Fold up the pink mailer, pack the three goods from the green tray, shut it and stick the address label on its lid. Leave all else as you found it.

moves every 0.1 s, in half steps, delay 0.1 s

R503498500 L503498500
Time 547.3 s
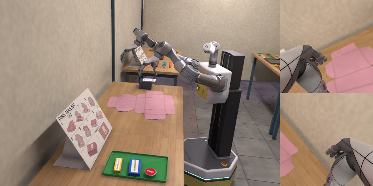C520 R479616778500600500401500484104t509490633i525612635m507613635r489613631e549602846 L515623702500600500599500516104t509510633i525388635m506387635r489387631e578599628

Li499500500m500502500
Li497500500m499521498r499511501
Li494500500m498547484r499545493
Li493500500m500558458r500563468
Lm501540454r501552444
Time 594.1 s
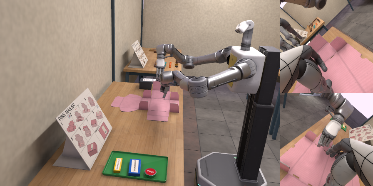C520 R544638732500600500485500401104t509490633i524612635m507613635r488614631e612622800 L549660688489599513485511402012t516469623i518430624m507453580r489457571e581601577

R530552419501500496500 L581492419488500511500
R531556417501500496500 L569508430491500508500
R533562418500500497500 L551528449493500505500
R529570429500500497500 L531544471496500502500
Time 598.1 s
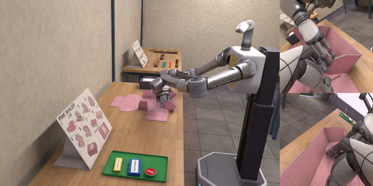C520 R554680702505600496485497401104t509489632i525612635m507613635r488614631e617647785 L542674673512599498486500401008t517467622i518432623m507452572r489455565e579603581

Lm500501506
Rt500502500 Lr500501503
hold
Rm500498502 L500482500
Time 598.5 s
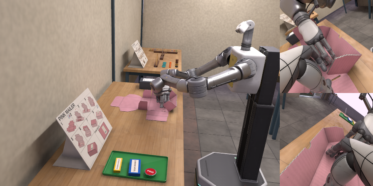C520 R554680702505600496485497401104t509490633i525612635m506613636r488614631e617647785 L542674673512599498486500401011t517469622i518429623m507453580r489457571e579603581

Rt500502501 L500452500
R506512502 L498432499500500503500
R506496502t500503501 L497426500501500506500t500497500i501503499m500499499r500500499
R489486504t500502500m501498501 L478438502502500510500t500500501i500501500m500499500r500500501e495468503
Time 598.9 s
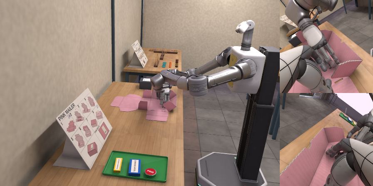C520 R554680702505600496485497401104t509491633i525612635m506613636r488614631e617647785 L542666673511599498486500401011t517469622i518429623m507454580r489457571e580599580

R458480507507498501500t500499500 L447460509503500513500t500499500i500502500r500499500e486478520
R432482512506500505500t500497499m500499499 L423484512502500514500i500499501r500500501
R417492513504500508500m500501499 L413504515502500514500
R417494513502500507500 L412512514502500514500
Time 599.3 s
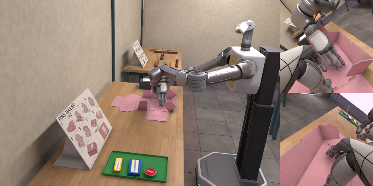C520 R546678703505600501486501401104t509492633i525612635m507611637r488614631e611643782 L531657674503600500486500401010t517468622i518431623m507453580r489456571e577595582

R434498511502500507500t500499500m500501499 L417518513500500516500
R458496507 L427516511502500514500
R482498503 L440514511e484514554
L461510507501500506500
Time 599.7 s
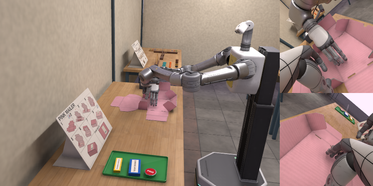C520 R532677705501600502486502401104t509490633i525612635m507612635r488614631e605637777 L512660677494600501485500401010t517468622i518430624m507453580r489457572e573599593

hold
hold
L503498500
hold
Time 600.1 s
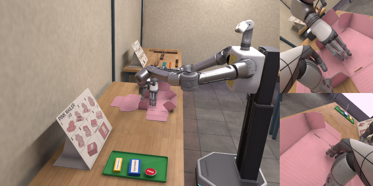C520 R531677706501600502486502401104t509490633i525612635m507612635r488614631e605636776 L507662678492600501485500401010t517468622i518430624m507453580r489457572e572599598

hold
R503498503
L502498504
hold
R503498503
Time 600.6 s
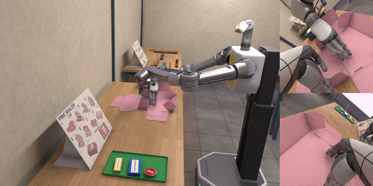C520 R531677706500600502486502401104t509490633i525612635m507612635r488614631e605636776 L507662678492600501485500401010t517468622i518430624m507453580r489457572e571600598

hold
hold
R503498500 L500516500
L497534500500502500500i500502500
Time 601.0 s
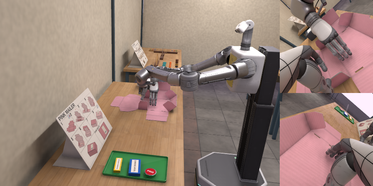C520 R531677706500600502486502401104t509490633i525612635m507612635r488614631e605636777 L507662678492600501485500401010t517468622i518430624m507453580r489457572e571600598

L497542500t500496501i500505500
L502538501i500505500
L503528500t501496500i501505500
R503500500 L504516501t501495500i501505500
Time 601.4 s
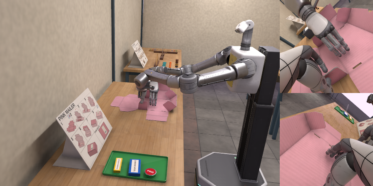C520 R531677706500600502486502401104t509490633i525612635m507612635r488614631e605636777 L506670678492600502485500401006t517465623i518434624m507453580r489457572e572604601

R500510500500502500500 Lt501494500i501505500
R500520500 Li500505500
R501524498500502500500 L502498501t501495500i500505500
R501522498 L503498503499500502500t500499500i500503500
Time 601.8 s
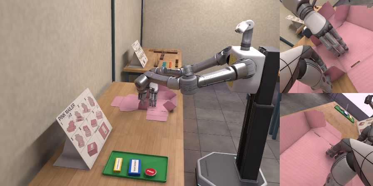C520 R531680706501600502485502401104t509490633i525612635m507612635r488614631e605637776 L506672678492600502485500401000t518459623i519440624m507453580r489457572e572606601

R502520501m499501501 L510494500501500506500t501495498i501504497r500500499
Rm499502502 L518490497501500511500t501489495i502510493m500500497r500500497
L528486494503500515500t502482492i503515490e512488453
Rm498502502 L533486494503500518500t502484492m500500496r500500497e517486447
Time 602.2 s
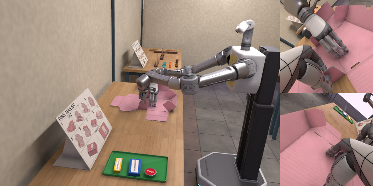C520 R531681706499600499485499401104t509490633i525612635m508612634r488614631e606638776 L508671678486599502485500401000t518457622i520443623m507453578r489457570e574604594

L538488495502500520500t502483492i503515491m500500497r500500497e517486450
Rm497503502 L543494494501500518500t502484492m500500497r500500497e519494454
L546500494499500517500t502484493m500500497r500500497e520496457
R503516500507502498500 L545506495499500517500t502484493m500500497r500499497e520502462
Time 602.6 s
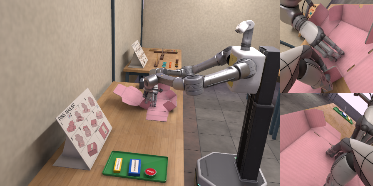C520 R531681706499600498485498401104t509490633i525612635m508611634r488614631e606638776 L514669677473596502485498401000t519456622i520443623m507452575r489457566e577602586

R504516501509502502500m497504502 L542512495499500517500t502484493m500500497r500499497
R504514501509502508500m496504502 L539518493499498514500t502483492m500500497r500499497
R506514499510502513500m496504502 L538524495497498513500t502483492m500500497
R506512499510502516500 L535528495497498513500t502483492i503514492m500500498r500499498
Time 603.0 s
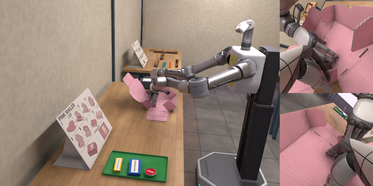C520 R531680706495600499484498401104t509490633i525612635m507612636r488614631e607639777 L521670676461592501486496401000t518457622i520443623m507452569r489456563e581603578

R503512500510502516500m496505501 L531530494497498513500t502483492
R503510500510500516500m497504500 L525528494498498512500t502483492r500498499
R504510498510500513500m498502500 L519524495500498513500t502483492
R504504498508502509500m499501500 L517522495500500513500t502483492
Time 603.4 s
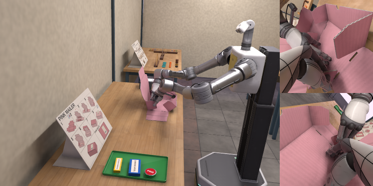C520 R531680706482598502484499401104t509490633i525612635m505615636r488614631e611643780 L527674675452588499488493401000t518457622i520443623m507452567r489454561e585611574

R503488500m501500500 L511516496501500508500t502483492
R502468501t501504500i500499500m502497499r500497500 Lt502483492
R506444499503500497500t501507500i500495500m502492499r500494500 Lt502483492
R517426498501500496500t501506500i500493500m502490499r500494500 Lt502483492
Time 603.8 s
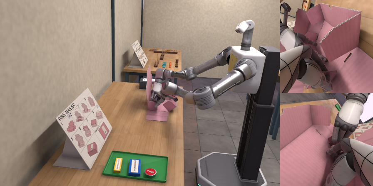C520 R531676705478598505484501401102t509493633i525609636m505613636r489612631e610641782 L529676675446584500488493401000t518457622i519443623m507451566r489453560e589616572

R528416497499500494500t501506500i500495499m501490500r500494500 Lt502483492
R541416494499500492500t500508501i500502499m500499500 Lt502483492
R560430492498500490500t500502500i500504499m500499500 Lt502483492
R580450487498500490500i500499500m500498500r500497500 Lt502483492
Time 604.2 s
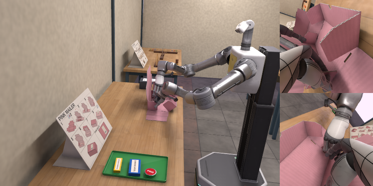C520 R537661705482598504484501401087t510500634i524604636m506604635r489605631e609636784 L529676675446584500488493401000t518457622i519443623m507451566r489453560e589616572

R592472484498500490500 Lt502483492
R598486484498500490500t500502500i501500500m500499500 Lt502483492
R599498485498498490500t500500501i500498500m500499500 Lt502483492
R599506485498498490500 Lt502483492
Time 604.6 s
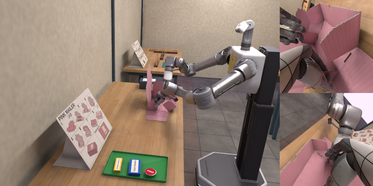C520 R558654701488599502484501401086t511501634i525604636m506602635r489602631e614638790 L529676675446584500488493401000t518457622i519443623m507451566r489453560e589616572

R598514484498500490500t500499500e531536507 Lt502483492
R596522483498500490500e534540502 Lt502482492
R589540485498500490500e540544501 Lt502482492
R574556488499500492500e546546501 Lt502483492
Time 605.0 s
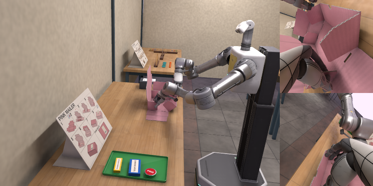C520 R578658698494600501484500401085t510500634i524601636m506602635r489602631e621646791 L529676675446584500488493401000t518457622i519443623m507451566r489453560e588616572

R548572492499500492500 Lt502483492
R521580496498498493500 Lt502483492
R507574501 Lt502482492
R504558501500500497500 Lt502482492
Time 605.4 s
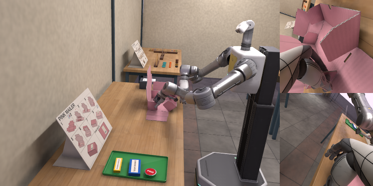C520 R587673696500600500484500401085t510500634i524601636m506602635r489602631e631655791 L529676675446584500488493401000t518457622i519443623m507451566r489453560e588616572

R503532500 Lt502482492
Lt502482491
Lt502482491
Lt502483491
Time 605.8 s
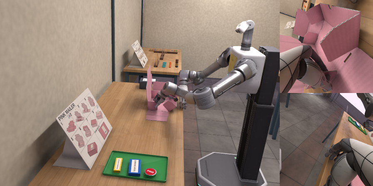C520 R587679696500600500484500401085t510500634i524601636m506602635r489602631e632656791 L529676675446584500488493401000t518457622i519443623m507451566r489453560e588616572

R499498502 Lt502483492
R483498505 Lt502482492i503514492
R469496506 Lt502482492
R469490506 Lt502482491
R475484506 Lt502482491
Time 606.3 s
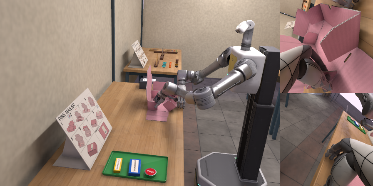C520 R582678697501600500484500401085t510500634i524601636m506602635r489602631e630654791 L529676675446584500488493401000t518457622i520443623m507451566r489453560e588616572

R478482505 Lt502482491
R476484504 Lt502482491
R473490504r499501501 Lt502482491
R472496506500500500500 Lt502482491
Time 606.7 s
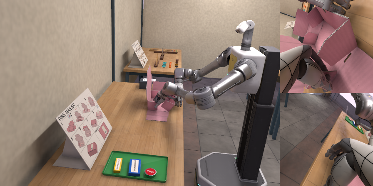C520 R577676698500600500485500401085t510500634i524601636m506602635r490602631e627652791 L529676675446584500489493401000t518457622i520443623m507451566r489453560e588616572

R472498506 Lt502482491
R471500505 L500504500500500500500t502482491
R471500505r498499500 L503504500503500513500t502482491
R472500506r498499500 L504506498507500529500t502482491
